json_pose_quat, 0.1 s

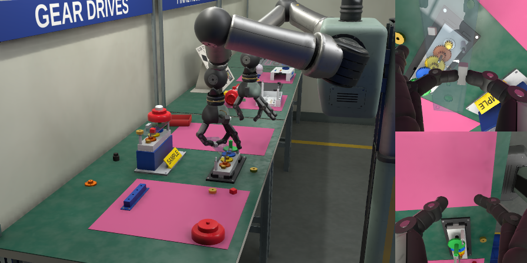R 396 -250 121, 0 0 -100, -100 0 0, 37, tips 0 -28 145, 23 102 130, 0 26 147, -23 101 131. L 454 74 111, 1 0 -100, 84 55 1, 7, tips 0 15 129, 23 -78 145, 0 -10 130, -23 -87 141. Base. Camera 115 1469 642, 26 -91 -32, -96 -27 -1
{"right": {"position": [0.396, -0.250, 0.121], "rotation": [0.000, -0.706, 0.708, 0.000], "gripper": 0.037, "thumb": [0.000, -0.028, 0.145], "index": [0.023, 0.102, 0.130], "middle": [0.000, 0.026, 0.147], "ring": [-0.023, 0.101, 0.131]}, "left": {"position": [0.454, 0.074, 0.111], "rotation": [0.002, 0.477, 0.879, 0.004], "gripper": 0.007, "thumb": [0.000, 0.015, 0.129], "index": [0.023, -0.078, 0.145], "middle": [0.000, -0.010, 0.130], "ring": [-0.023, -0.087, 0.141]}, "base": [0.000, 0.000, 0.000]}

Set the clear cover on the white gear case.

{"right": {"rotation": [0.000, -0.706, 0.709, -0.001], "index": [0.023, 0.103, 0.129], "middle": [0.000, 0.027, 0.147], "ring": [-0.023, 0.103, 0.129]}, "left": {"position": [0.451, 0.055, 0.114], "rotation": [0.002, 0.544, 0.839, 0.003], "gripper": 0.000, "thumb": [0.000, 0.011, 0.127], "middle": [0.000, -0.002, 0.125]}}
